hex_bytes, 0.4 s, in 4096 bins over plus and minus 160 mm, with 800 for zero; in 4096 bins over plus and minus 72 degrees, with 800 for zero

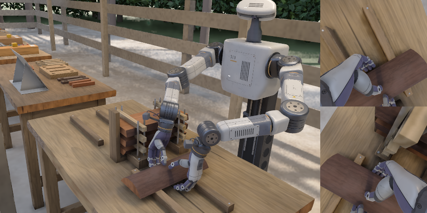R 16 633 1014, 17 72 -68, -52 65 56, 62, tips 15 10 124, 21 87 125, 4 87 125, -13 86 122, -28 87 109. L 75 635 935, -68 59 43, -32 -77 55, 60, tips 15 -9 124, 21 -84 126, 4 -84 125, -13 -85 122, -28 -87 109. Base. Camera 688, 1 35 94, 100 -3 0

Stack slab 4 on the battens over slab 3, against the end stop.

7FE7CC8358CC81283A99E7FE8277FB8007DF8018017E37FA7FF7EB8018017CA7FF7E785E85D80080080061C800800800800800800800800800800800800800800800800800800
